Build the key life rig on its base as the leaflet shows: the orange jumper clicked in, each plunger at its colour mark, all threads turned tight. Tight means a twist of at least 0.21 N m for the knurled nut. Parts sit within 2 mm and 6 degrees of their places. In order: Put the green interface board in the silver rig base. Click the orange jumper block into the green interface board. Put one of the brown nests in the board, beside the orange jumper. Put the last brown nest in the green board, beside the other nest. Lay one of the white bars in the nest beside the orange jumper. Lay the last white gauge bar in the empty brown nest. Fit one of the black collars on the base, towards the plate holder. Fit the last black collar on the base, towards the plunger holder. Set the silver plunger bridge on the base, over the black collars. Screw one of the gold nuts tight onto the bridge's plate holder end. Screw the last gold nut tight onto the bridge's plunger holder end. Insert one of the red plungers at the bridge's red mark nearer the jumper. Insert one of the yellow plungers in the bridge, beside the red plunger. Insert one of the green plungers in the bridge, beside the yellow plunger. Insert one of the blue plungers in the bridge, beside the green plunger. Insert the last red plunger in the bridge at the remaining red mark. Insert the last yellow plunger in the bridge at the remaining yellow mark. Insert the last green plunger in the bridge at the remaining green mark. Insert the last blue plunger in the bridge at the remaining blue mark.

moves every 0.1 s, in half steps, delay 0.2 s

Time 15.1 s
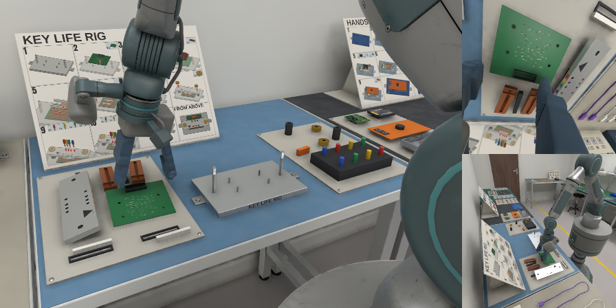C527 R449590396470595506416477450080e502452346

hold
hold
R500510500499506502500
R500522503496514502500
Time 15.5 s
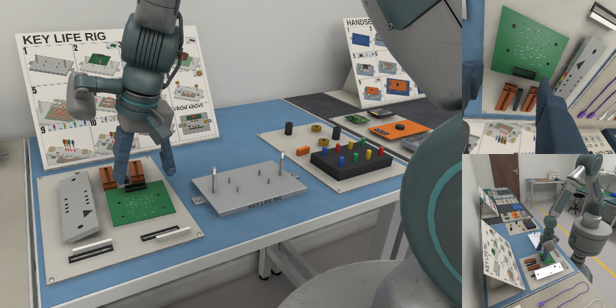C527 R449589396471595506416477450080e502452345

R502528501496512502500
R503524500
R503514497
R501502498
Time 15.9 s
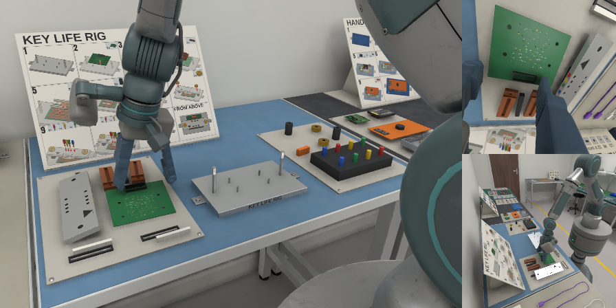C527 R449593396470595505414475456080e501454348

hold
hold
R504498498
R506498499502500501488
hold
